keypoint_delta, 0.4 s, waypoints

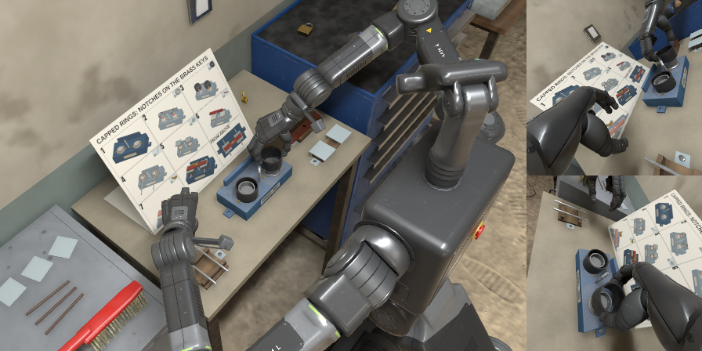R 26 1053 902, 0 100 0, -96 0 -28, 53, tips 16 13 124, 24 81 125, 6 81 125, -10 43 56, -22 42 51. L -165 1035 694, -2 91 41, 5 42 -91, 55, tips 15 -12 124, 24 -82 126, 6 -81 125, -10 -40 66, -21 -39 59. Base. Camera 1157, 0 78 62, 100 0 0

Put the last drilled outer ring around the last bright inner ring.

R501520502486500496514500504t500515498i499492499m500492498r500500500l501500500 L500500500500502496500498504t500500500i500500500r500500500l500500500 B500500500
